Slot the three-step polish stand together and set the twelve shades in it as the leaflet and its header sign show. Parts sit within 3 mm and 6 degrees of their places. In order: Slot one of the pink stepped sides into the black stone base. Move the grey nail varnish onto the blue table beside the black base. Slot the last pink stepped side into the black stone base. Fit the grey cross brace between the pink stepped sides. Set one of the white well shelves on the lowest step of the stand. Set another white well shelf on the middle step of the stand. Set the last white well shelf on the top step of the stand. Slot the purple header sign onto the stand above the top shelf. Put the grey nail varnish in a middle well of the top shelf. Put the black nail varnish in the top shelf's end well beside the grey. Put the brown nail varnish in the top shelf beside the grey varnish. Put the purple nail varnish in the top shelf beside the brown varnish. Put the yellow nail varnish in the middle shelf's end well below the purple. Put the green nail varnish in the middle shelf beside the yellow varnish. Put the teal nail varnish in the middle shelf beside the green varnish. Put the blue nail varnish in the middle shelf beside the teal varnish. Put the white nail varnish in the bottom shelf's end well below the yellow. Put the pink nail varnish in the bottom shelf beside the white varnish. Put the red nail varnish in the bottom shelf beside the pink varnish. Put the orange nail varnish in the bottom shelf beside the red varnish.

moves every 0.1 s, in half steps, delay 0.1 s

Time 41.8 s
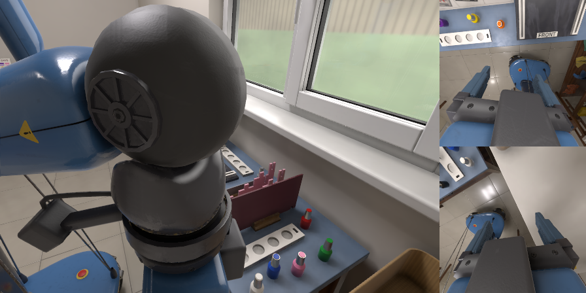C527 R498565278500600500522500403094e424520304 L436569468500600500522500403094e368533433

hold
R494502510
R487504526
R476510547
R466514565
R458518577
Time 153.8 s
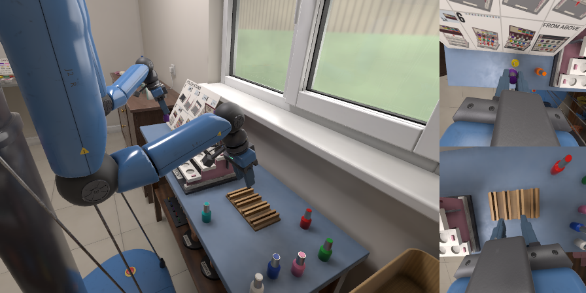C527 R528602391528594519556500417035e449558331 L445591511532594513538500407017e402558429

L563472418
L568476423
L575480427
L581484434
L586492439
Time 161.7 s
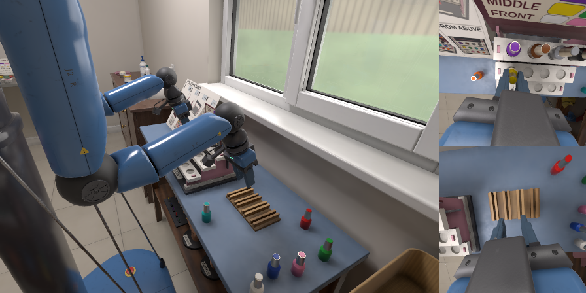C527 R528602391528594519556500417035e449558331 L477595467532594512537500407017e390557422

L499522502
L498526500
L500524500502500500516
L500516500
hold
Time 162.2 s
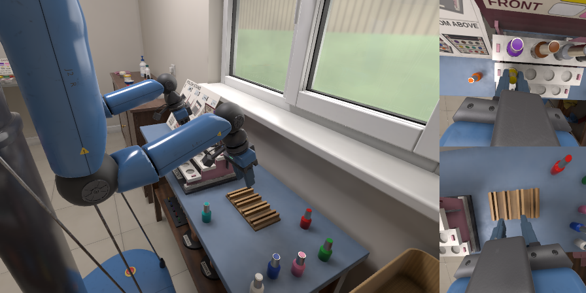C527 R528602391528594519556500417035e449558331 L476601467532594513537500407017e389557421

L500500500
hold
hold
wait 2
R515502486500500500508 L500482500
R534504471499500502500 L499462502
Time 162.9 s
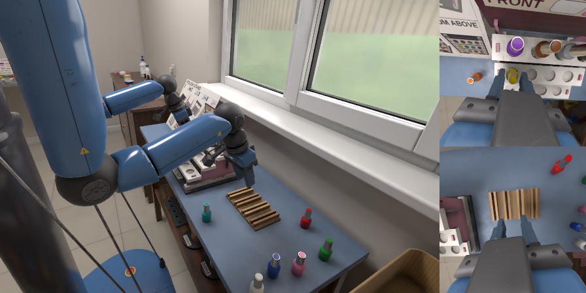C527 R529602390528594519556500417035e450558331 L476601467532594513537500407033e389557421

R555508454497500505500 L492444508
R569512443496500507500 L484432520
R578512437496500507500 L470438538
R582512436495500505500 L457458555
R581512434495500505500 L448486566
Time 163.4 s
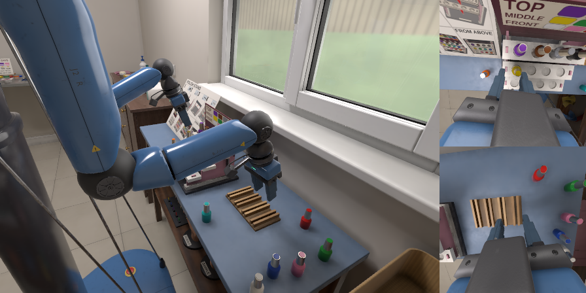C527 R546605376523596517556501417043e461558336 L471585473532594513537500407033e392558421

R579512432495500505500 L444512568
R581510432493502506500 L445536564
R581510434493502506500 L450554559
R578512437494500508500 L458560551
R571512442494500508500 L465558543
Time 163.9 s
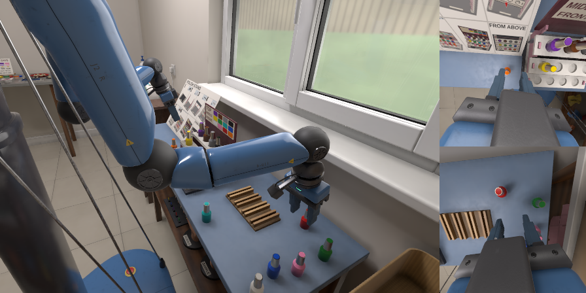C527 R568608358517598512556500417043e482553337 L457593491532594513537500407033e396558419

R554506457 L474546531
R536504471 L484532518
R517502486 L492516508
R505498495
L498500500
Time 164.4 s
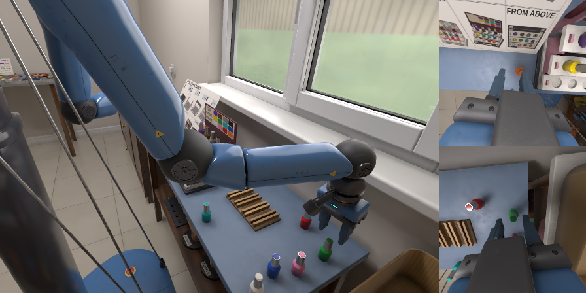C527 R579610349514598510556500417043e491549336 L452602497532594513537500407033e397558419

hold
hold
hold
R498512500
R499526502
R500536502
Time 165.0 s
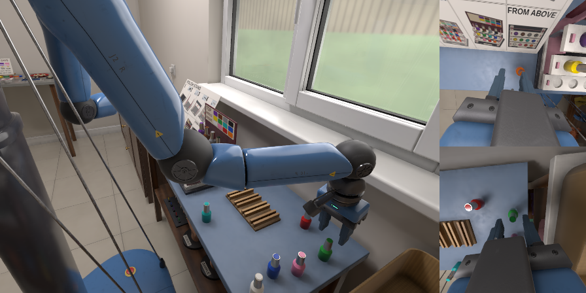C527 R579612349514598510556500417043e491549336 L452602497532594513537500407033e397558419

R500542500
R500536500
R500524500500500500460
R500512500500500500460
R500504500500500500460
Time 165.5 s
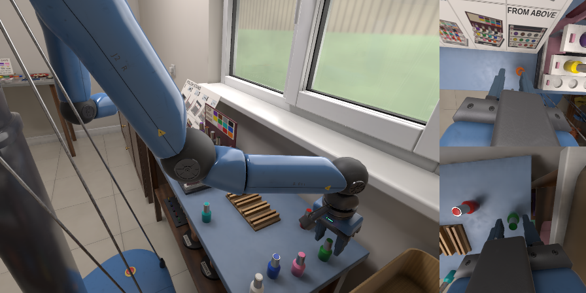C527 R579621349514599510556500417043e492548336 L452602497532594513537500407033e397558419

R500500500
R500500500500500500470
hold
hold
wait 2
R498478500
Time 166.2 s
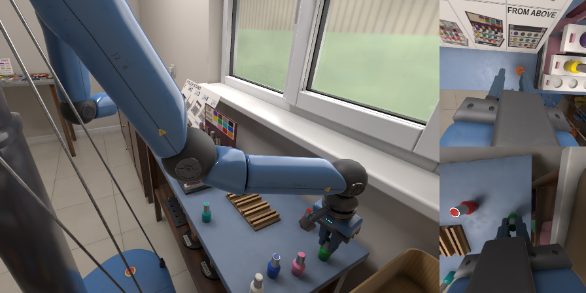C527 R579621349514599510556500417017e493548336 L452602497532594513537500407033e397558419

R493454504
R477434516
R455424529
R435428540
R423440549
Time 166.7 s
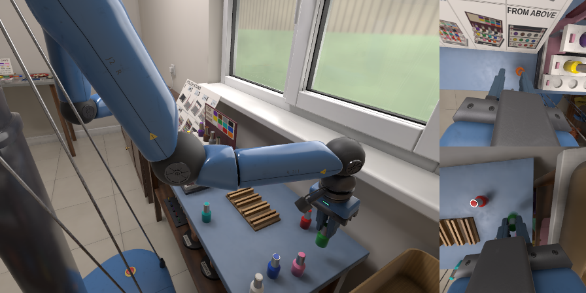C527 R572606353515598510556500417017e483553337 L452602497532594513537501407033e397558419

R416450554
R413458559
R414466561
R414470563
R415472565
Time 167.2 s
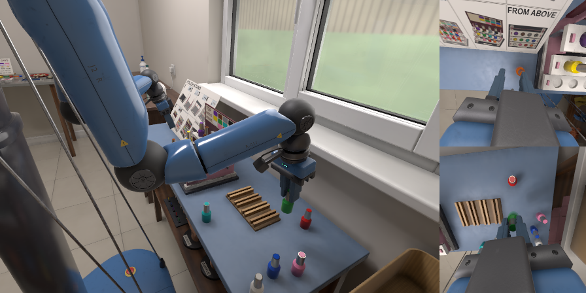C527 R549594369515598509556499417017e466557338 L452602497532594513537501407033e397558419

R415476569
R416478573
R417478575
R421480576
R424482579
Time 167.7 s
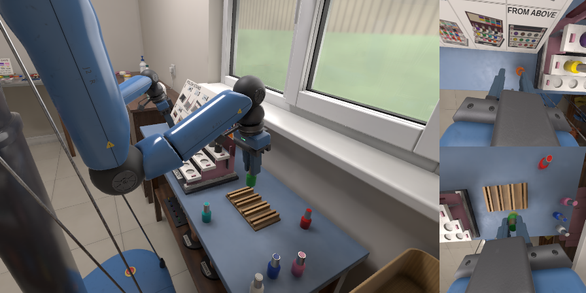C527 R527587388515598509556499417017e458558338 L452602497532594513537501407033e397558419

R427482583
R428482587
R433484590
R435486593
R438488595
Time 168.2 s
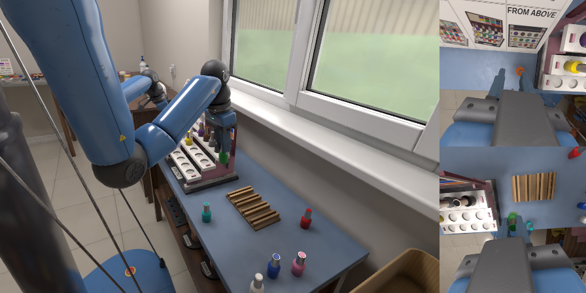C527 R508582411515598509556499417017e460557346 L452602497532594513537501407033e397558419

R438492597
R440496596
R443502598
R447510599
R448520596
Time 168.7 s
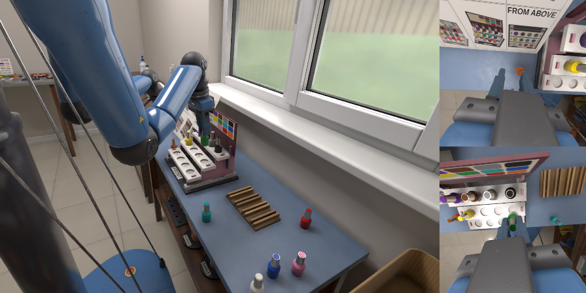C527 R492582437514599509556499417017e461553363 L452602497532594513537501407033e397558419

R454538587
R463552572
R477552544
R488542519
R497524507
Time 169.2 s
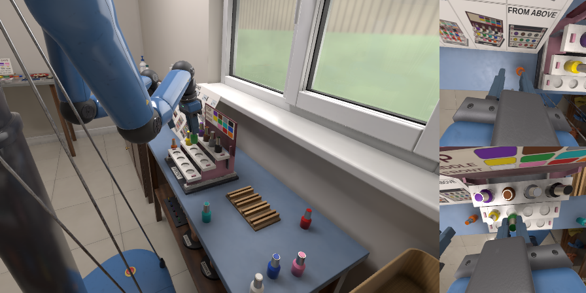C527 R482593455514599509556500417017e459549372 L452602497532594513537500407033e397558419

R500508500
R500500500
hold
hold
hold
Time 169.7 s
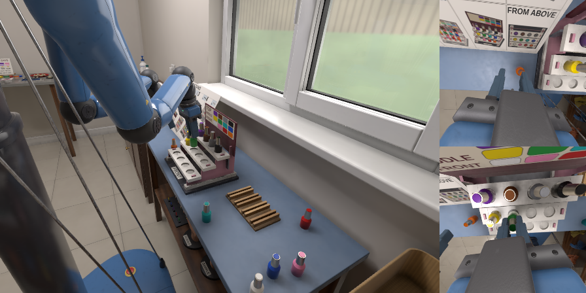C527 R482595456514599510556500417017e459549372 L452602497532594513537500407033e397558419

R500510500
R500522500
R500526500
R500524500500500500517
R500516500
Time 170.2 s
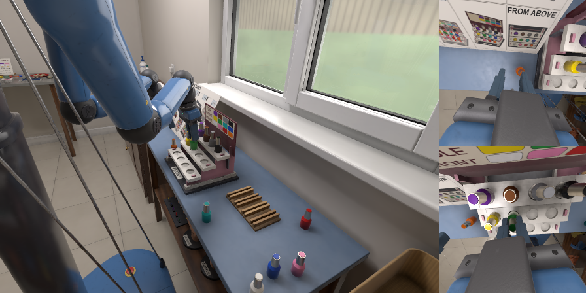C527 R482599456514599510556500417017e459549372 L452602497532594513537500407033e397558419

R500506500
R500502500
hold
hold
hold
hold
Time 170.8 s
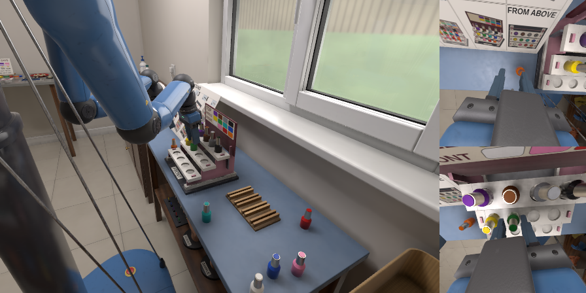C527 R482601456514599510556500417034e459549372 L452602497532594513537500407033e397558419

R500480498
R501458496500500500508
R503438485502498500500
R507430470501498498500
R514444443501496498500
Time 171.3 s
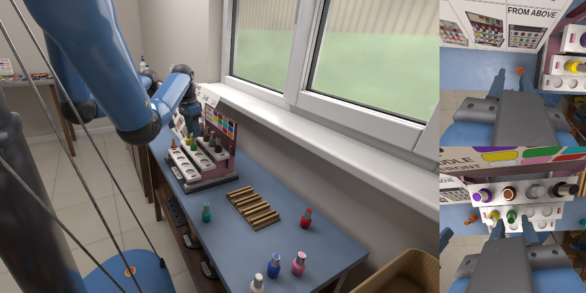C527 R483589452515598511557500418042e459550370 L452602497532594513537500407033e397558419

R519464422503494495500
R519490407503492495500
R522508402503492495500
R523522404503492495500
R521530405503494495500
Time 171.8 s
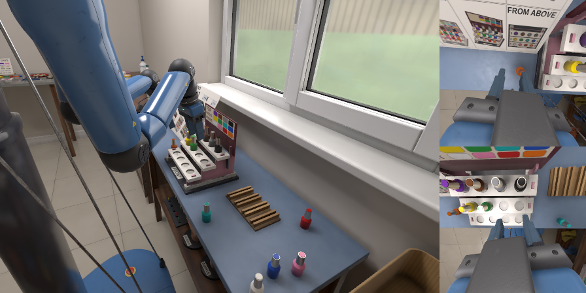C527 R489587428518597516562501422042e456557347 L452602497532594513537500407033e397558419

R519534407503494495500
R520536409503492493500
R522538409503492493500
R522538409503494495500
R520540411503494495500
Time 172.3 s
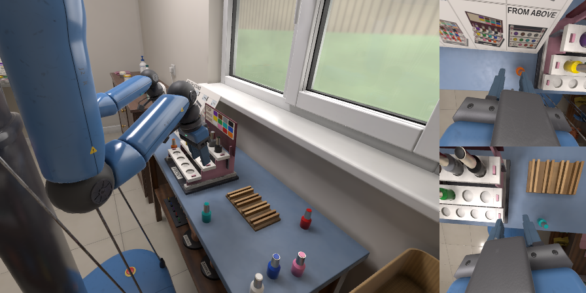C527 R494597403521596520568501426042e446557322 L452602497532594513537500407033e397558419

R519544413503494495500
R518544420505494495500
R516544428505492495500
R510536446
R506524466
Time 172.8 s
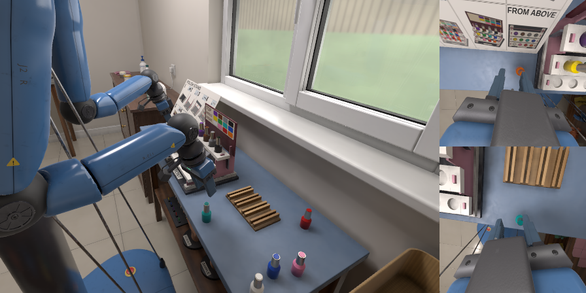C527 R499608383523594525572501431042e430553310 L452602497532594513537500407033e397558419

R504512483
hold
hold
R500500500500500498500
hold
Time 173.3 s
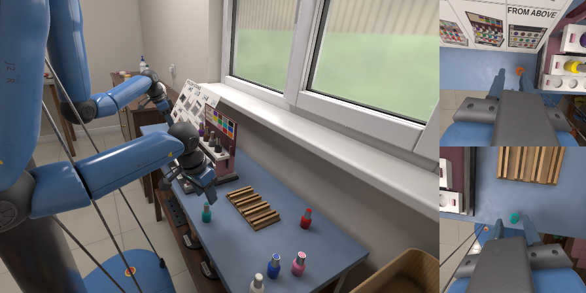C527 R499610381524594525572500431042e428552310 L452602497532594513537500407033e397558419

hold
R500512500
R500526500
R500536500
R500542500
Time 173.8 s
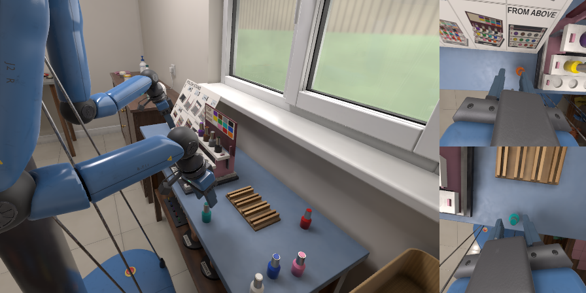C527 R499615380524594525572500431042e429552310 L452602497532594513537500407033e397558419

R500536500
R500524500500500500460
R500512500500500500460
R500506500500500500460
hold
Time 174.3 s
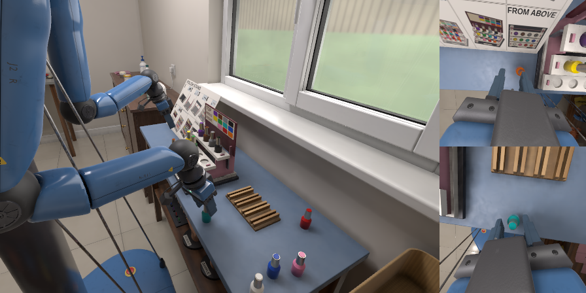C527 R499621380524594525572500431034e429553310 L452602497532594513537500407033e397558419

R500500500500500500466
hold
hold
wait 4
R500478502
R499454506
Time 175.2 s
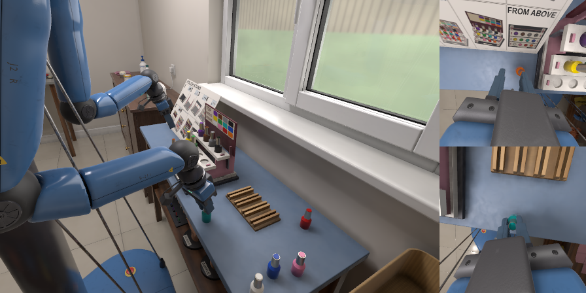C527 R499619381524594525572500431018e429553310 L452602497532594513537500407033e397558419

R495432522500496500500
R492422543500492500500
R488424564500488500500
R486434579499484502500
R486444590499482502500
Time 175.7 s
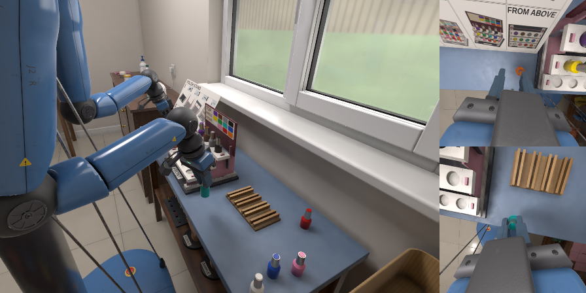C527 R497600394522594526578500437018e438555314 L452602497532594513537501407033e397558419

R484452598500482500500
R482464601502482500500
R481476603502480501500
R481488605500480502500
R481496605500480500500
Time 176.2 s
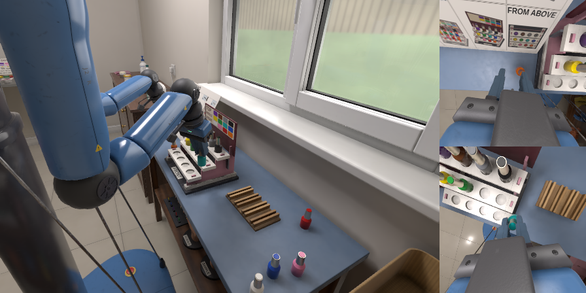C527 R492592422516594530588500452018e452558334 L452602497532594513537501407033e397558419

R482506601500480500500
R484512592502482500500
R488512571502486500500
R490510545500492500500
R497506521500496502500
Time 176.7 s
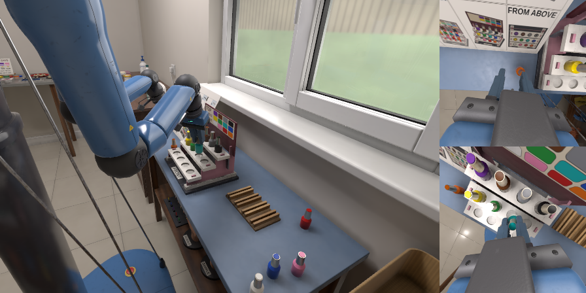C527 R488595444512594531594499465018e457556351 L452602497532594513537500407033e397558419

hold
hold
hold
hold
hold
R500510500
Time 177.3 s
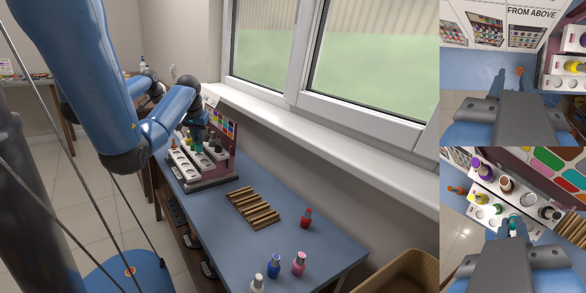C527 R488595444511594532594500466018e458556351 L452602497532594513537500407033e397558419

R500522500
R500526500
R500524498502500500517
R500516500
R500506500
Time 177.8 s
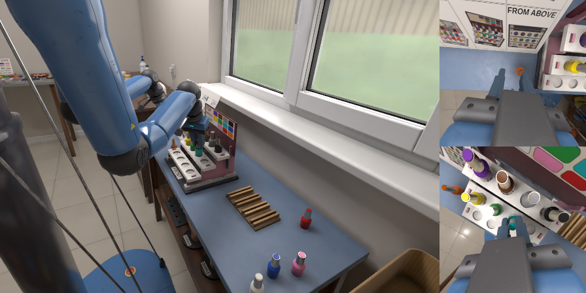C527 R488601444511594532594500466019e457556350 L452602497532594513537500407033e397558419

hold
hold
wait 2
R500480500
R501456496498500500508
R509434484
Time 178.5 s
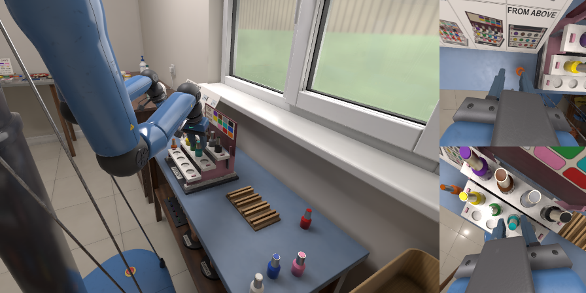C527 R488598444511594532594500466035e457556351 L452602497532594513537500407033e397558419

R517426467500502500500
R530438442500504500500
R539458421500504500500
R547482409500506500500
R548500405498506500500
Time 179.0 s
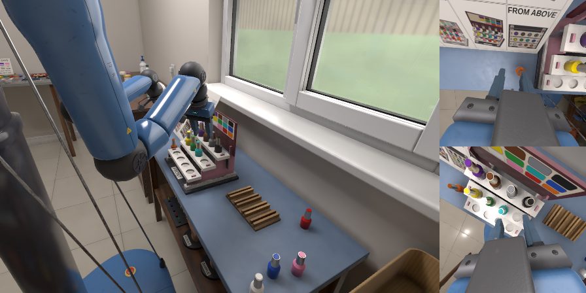C527 R496583430512594532593500463043e456558342 L452602497532594513537500407033e397558419

R548510405498506500500
R548518407500506498500
R546522407500504498500
R546526407500506500500
R547526409500506500500
